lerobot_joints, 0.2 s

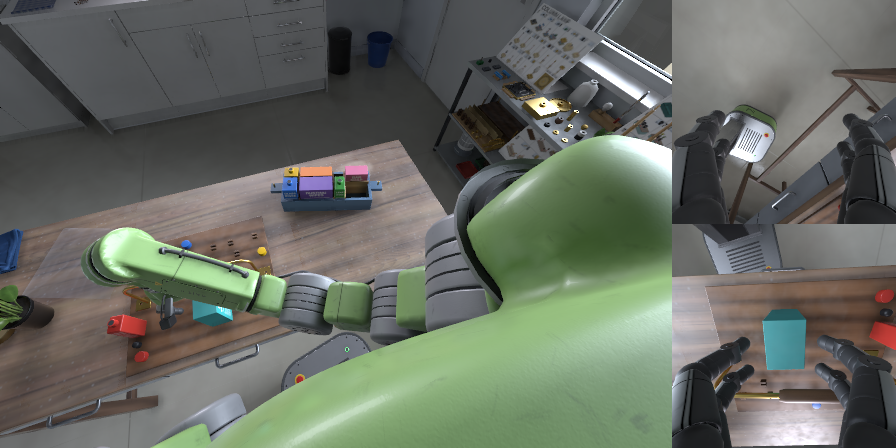R joints -51 14 39 65 107 163 80, 388 178 157, 0 -1 -100, 22 98 -1, 75, tips 18 -45 147, 18 45 146, -18 45 147, -18 -45 147. L joints 93 -21 75 55 125 141 -120, 63 598 124, 0 0 -100, 89 45 0, 126, tips 18 74 147, 18 -74 147, -18 -74 147, -18 74 147. Torso joints 808. Base. Head -30 60. Camera 89 -30 778, 43 -25 -87, -50 -87 0
{"right_j1.pos": -50.7, "right_j2.pos": 14.0, "right_j3.pos": 39.1, "right_j4.pos": 64.6, "right_j5.pos": 106.6, "right_j6.pos": 162.7, "right_j7.pos": 80.1, "right_grip.pos": 59, "right_thumb_x.pos": 18.3, "right_thumb_y.pos": -45.4, "right_thumb_z.pos": 146.9, "right_index_x.pos": 18.4, "right_index_y.pos": 45.4, "right_index_z.pos": 146.5, "right_middle_x.pos": -18.4, "right_middle_y.pos": 45.1, "right_middle_z.pos": 146.6, "right_ring_x.pos": -18.4, "right_ring_y.pos": -44.9, "right_ring_z.pos": 146.5, "left_j1.pos": 92.6, "left_j2.pos": -20.6, "left_j3.pos": 75.3, "left_j4.pos": 54.8, "left_j5.pos": 125.5, "left_j6.pos": 140.8, "left_j7.pos": -120.4, "left_grip.pos": 100, "left_thumb_x.pos": 18.4, "left_thumb_y.pos": 74.0, "left_thumb_z.pos": 146.6, "left_index_x.pos": 18.4, "left_index_y.pos": -74.1, "left_index_z.pos": 146.5, "left_middle_x.pos": -18.4, "left_middle_y.pos": -74.1, "left_middle_z.pos": 146.5, "left_ring_x.pos": -18.4, "left_ring_y.pos": 74.1, "left_ring_z.pos": 146.5, "t1.pos": 808.0, "forward.pos": 0.0, "left.pos": 0.0, "turn_left.pos": 0.0, "pan.pos": -30.0, "tilt.pos": 60.0}

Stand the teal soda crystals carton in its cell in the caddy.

{"right_j1.pos": -50.7, "right_j2.pos": 14.2, "right_j3.pos": 37.7, "right_j4.pos": 65.6, "right_j5.pos": 107.5, "right_j6.pos": 162.0, "right_j7.pos": 80.8, "right_grip.pos": 59, "right_thumb_x.pos": 18.3, "right_thumb_y.pos": -46.0, "right_thumb_z.pos": 146.8, "right_index_x.pos": 18.4, "right_index_y.pos": 45.4, "right_index_z.pos": 146.1, "right_middle_x.pos": -18.4, "right_middle_y.pos": 45.1, "right_middle_z.pos": 146.4, "right_ring_x.pos": -18.4, "right_ring_y.pos": -44.5, "right_ring_z.pos": 146.9, "left_j1.pos": 92.6, "left_j2.pos": -20.7, "left_j3.pos": 75.3, "left_j4.pos": 54.8, "left_j5.pos": 125.5, "left_j6.pos": 140.9, "left_j7.pos": -120.4, "left_grip.pos": 100, "left_thumb_x.pos": 18.4, "left_thumb_y.pos": 74.0, "left_thumb_z.pos": 146.6, "left_index_x.pos": 18.4, "left_index_y.pos": -74.1, "left_index_z.pos": 146.5, "left_middle_x.pos": -18.4, "left_middle_y.pos": -74.1, "left_middle_z.pos": 146.5, "left_ring_x.pos": -18.4, "left_ring_y.pos": 74.1, "left_ring_z.pos": 146.5, "t1.pos": 808.1, "forward.pos": 0.0, "left.pos": 0.0, "turn_left.pos": 0.0, "pan.pos": -30.0, "tilt.pos": 59.9}
